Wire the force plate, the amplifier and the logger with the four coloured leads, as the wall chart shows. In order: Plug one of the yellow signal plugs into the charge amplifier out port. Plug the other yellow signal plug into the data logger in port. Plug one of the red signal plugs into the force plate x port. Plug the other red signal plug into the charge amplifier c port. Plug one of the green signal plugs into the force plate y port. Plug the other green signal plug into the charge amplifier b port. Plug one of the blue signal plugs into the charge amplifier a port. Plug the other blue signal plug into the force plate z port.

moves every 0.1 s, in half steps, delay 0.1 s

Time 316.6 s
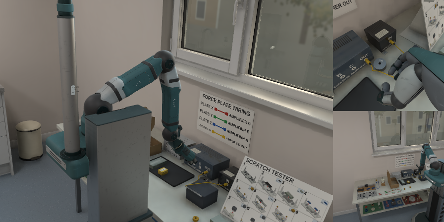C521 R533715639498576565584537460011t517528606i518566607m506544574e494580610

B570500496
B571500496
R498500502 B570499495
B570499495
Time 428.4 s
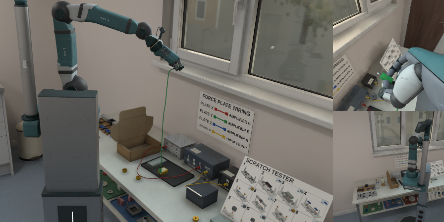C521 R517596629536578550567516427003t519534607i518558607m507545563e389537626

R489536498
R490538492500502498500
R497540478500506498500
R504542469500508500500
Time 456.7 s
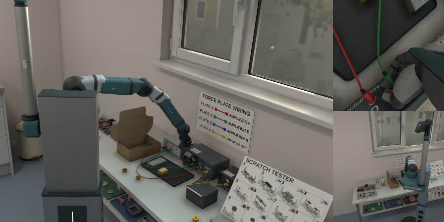C521 R553748675564569468456568559007t520531607i521561607m507545562e478626656

R502498502t500499499
hold
R502498502t499499499i499502500m500500502
R495492503i498503500m500498505
R487482505500498500500m500499510
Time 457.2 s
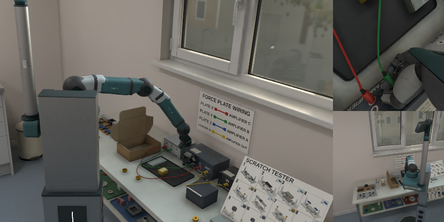C521 R552747675564569468456568559010t519529606i521564607m507544565e478625656

R479470507t499499501i498501501
R477460507500498500500i498501501m499500507
R482446504i498500500m499500503
R490434502502502500500m500500501
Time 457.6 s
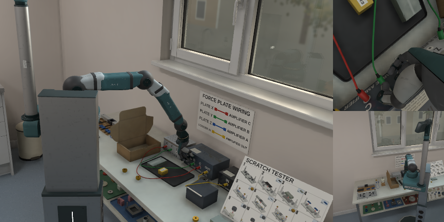C521 R548739677565569469455568558011t518529607i518565608m506543574e477613658

R498422502503510497500
R504410501507516494500
R506404499509520494500
R506402499511522494500
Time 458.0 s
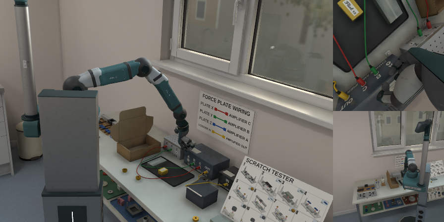C521 R548719677565568466464567566011t518528607i518565608m506544574e474596657

R508402498513524493500
R508402498513524493500
R508400498513524493500
R508400498513524493500
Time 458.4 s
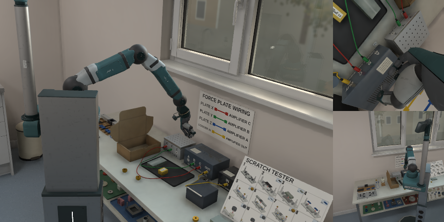C521 R550697677562568461481561577011t518528607i518565608m506544574e467580653

R508402498515524493500
R510402498515524493500
R507410496513522495500
R507418496513520495500
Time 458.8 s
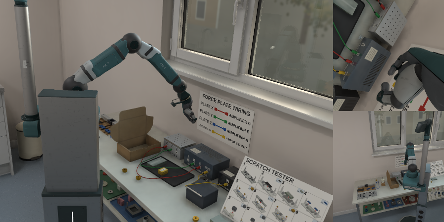C521 R551676676558570458498553585011t518528607i518565608m506544574e459568650

R506434499511516496500
R506452499507510496500
R504474499504506499500
hold
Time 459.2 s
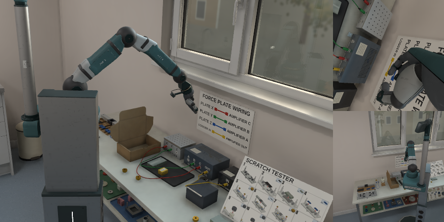C521 R552665676556571457507547588011t518528607i518565608m506544574e455563648

hold
hold
B500500503
B500500512
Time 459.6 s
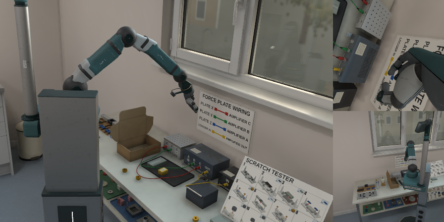C521 R552665677556571457507547588011t518528607i518565608m506544574e455563648

B500500527
R498500502 B500500541
B500500552
R498500500 B500500561
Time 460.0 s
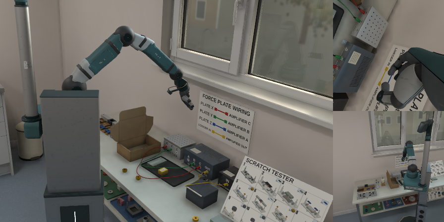C521 R543665694560571464497547588011t518528607i518565608m506544574e451563654

B500500568
R498498500 B500500573
B500500573
B500500572
